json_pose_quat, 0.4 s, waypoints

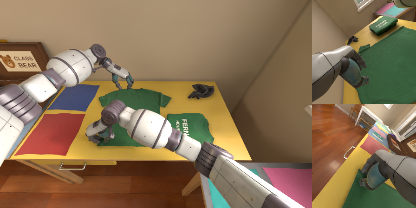R 533 296 761, 0 0 -100, 0 100 0, 20, tips 22 40 152, 30 80 154, 6 81 154. L 864 213 856, 0 -1 -100, -1 100 -1, 32, tips 21 -32 153, 30 -84 154, 6 -84 154. Base. Head 0 48. Camera 203 0 1423, 67 0 -74, 0 -100 0
{"right": {"position": [0.533, 0.296, 0.761], "rotation": [0.001, 0.000, 1.000, 0.001], "gripper": 0.020, "thumb": [0.022, 0.040, 0.152], "index": [0.030, 0.080, 0.154], "middle": [0.006, 0.081, 0.154]}, "left": {"position": [0.864, 0.213, 0.856], "rotation": [0.001, -0.004, 1.000, -0.003], "gripper": 0.032, "thumb": [0.021, -0.032, 0.153], "index": [0.030, -0.084, 0.154], "middle": [0.006, -0.084, 0.154]}, "base": [0.000, 0.000, 0.000], "head": [0.002, 0.837]}

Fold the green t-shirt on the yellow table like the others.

{"right": {"position": [0.533, 0.296, 0.760], "rotation": [0.001, 0.000, 1.000, 0.000], "gripper": 0.022, "thumb": [0.022, 0.038, 0.153], "middle": [0.006, 0.080, 0.154]}, "left": {"position": [0.862, 0.279, 0.856], "rotation": [0.000, -0.004, 1.000, -0.002], "thumb": [0.022, -0.032, 0.153]}, "head": [0.004, 0.837]}
